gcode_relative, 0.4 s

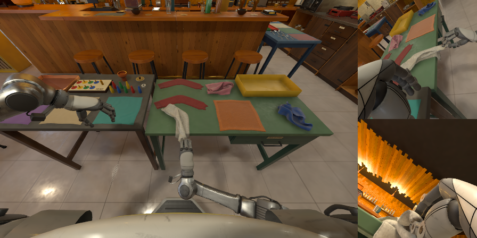R 465 -26 813, 97 0 -26, 26 -1 97, 0, tips 19 49 131, 24 63 135, 6 61 134, -11 59 131. L 461 343 1000, 0 0 -100, -50 87 0, 69, tips 12 -8 134, 25 -94 135, 7 -93 135, -11 -94 131. Base. Head 0 50. Camera 130 2 1415, 64 0 -77, 0 -100 0

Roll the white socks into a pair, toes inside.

T1 G91 G1 X10.5 Y1.6 Z20.7
T2 G91 G1 X0.0 Y0.0 Z0.0 A0.0 B0.0 C0.0 S69.3
